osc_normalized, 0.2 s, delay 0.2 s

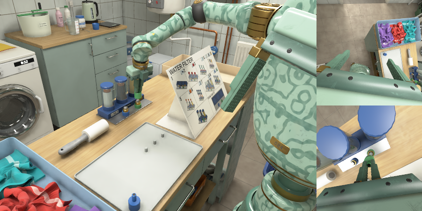R 347 -594 115, 3 -17 -99, -97 -24 1, 11. L 466 177 443, 41 -7 -91, 13 -98 13, 110. Base. Camera 670 315 598, -37 -78 -51, -91 41 3

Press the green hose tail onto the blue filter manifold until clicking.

[0.009, -0.027, -0.017, 0.000, 0.000, 0.000, 0.99, 0.000, 0.000, 0.000, 0.000, 0.000, 0.000, -1.00, 0.000, 0.000, 0.000]
